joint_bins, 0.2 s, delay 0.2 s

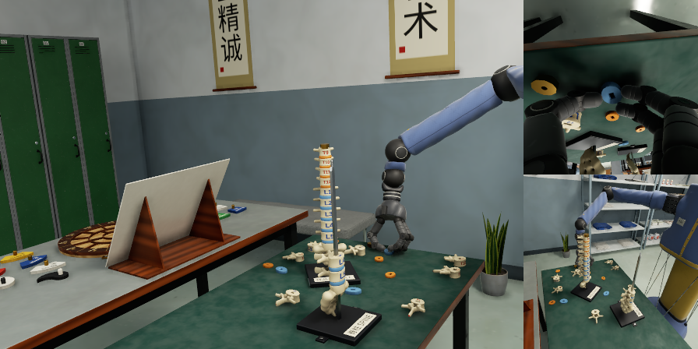R joints 94 57 -123 95 -49 21 -43, 719 -370 8, -8 42 -91, -99 10 13, 23, tips 0 -24 158, 15 24 159, -15 19 159. Torso joints 645. Base. Camera 55 1116 596, 62 -77 -18, -79 -61 -7

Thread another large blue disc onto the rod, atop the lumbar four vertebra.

130 129 129 130 126 128 129 14 128 128 128 128 128 128 128 128 128 128 128 128 128
